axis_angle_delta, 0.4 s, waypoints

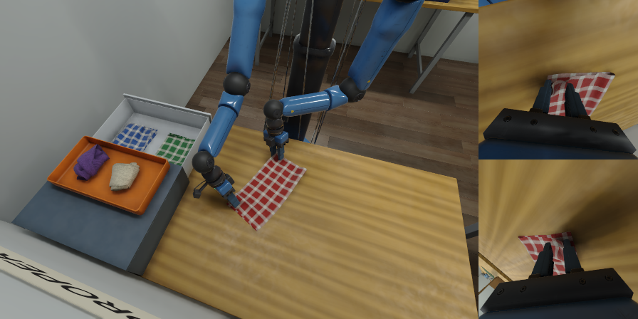R 597 -117 27, 11 48 -87, -47 -74 -47, 23. L 332 -15 26, 22 23 -95, 36 88 30, 29. Base. Camera 909 60 885, -49 -22 -84, -35 94 -4

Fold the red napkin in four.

right position: -0.9 -2.3 0.2; rotation: -0.93 0.36 0.00 12.2; gripper: 3.6
left position: -0.9 -2.3 0.1; rotation: -0.94 0.35 0.01 11.6; gripper: 3.6
base: 0.0 0.0 0.0
